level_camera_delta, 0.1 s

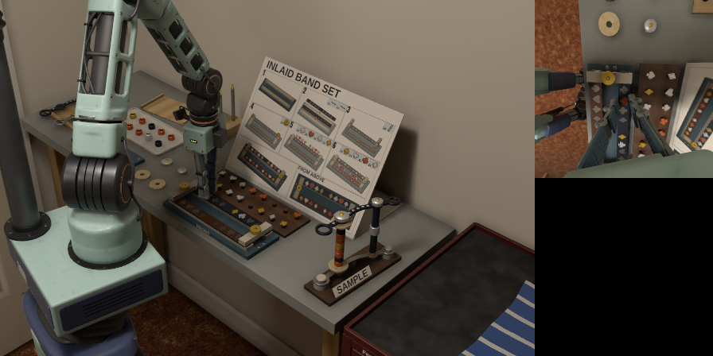R -142 1041 1498, 0 100 0, 45 0 89, 23. Base. Camera 1093, 0 56 83, 100 0 0

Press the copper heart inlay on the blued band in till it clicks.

R500500500500500500500 B500500500
